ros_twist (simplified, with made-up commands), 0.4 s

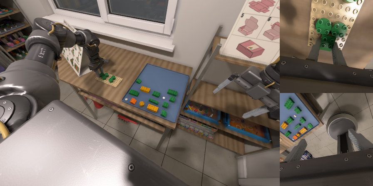R 467 -132 286, -5 21 -98, -32 -93 -19, 110. L 516 630 25, 0 0 -100, -100 -8 0, 30. Camera 113 36 621, 53 31 -79, 51 -86 0

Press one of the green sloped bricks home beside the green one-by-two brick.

right_twist: {linear: {x: 0.000, y: 0.000, z: 0.000}, angular: {x: 0.00, y: 0.00, z: 0.00}}
right_gripper: {position: 0.110}
left_twist: {linear: {x: 0.001, y: -0.001, z: 0.015}, angular: {x: 0.00, y: 0.00, z: 0.00}}
left_gripper: {position: 0.040}
